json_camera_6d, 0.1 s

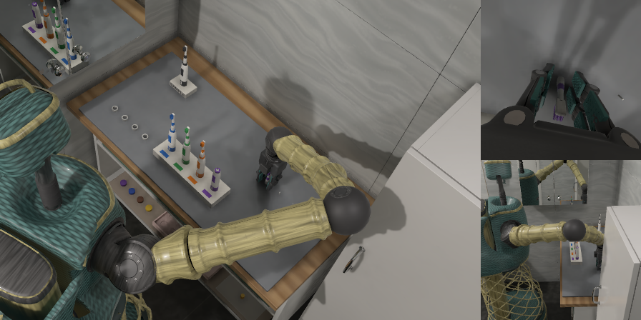R 94 65 1975, -12 55 83, 71 63 -31, 34. Base. Camera 1688, 13 -55 -82
{"arm": {"position": [0.094, 0.065, 1.975], "rotation": [0.692, -0.553, 0.464, 0.712, 0.629, -0.313], "gripper": 0.034}, "base": [0.000, 0.000, 0.000]}

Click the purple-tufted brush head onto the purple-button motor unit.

{"arm": {"position": [0.094, 0.066, 1.975], "rotation": [0.692, -0.553, 0.464, 0.712, 0.629, -0.313], "gripper": 0.000}, "base": [0.000, 0.000, 0.000]}
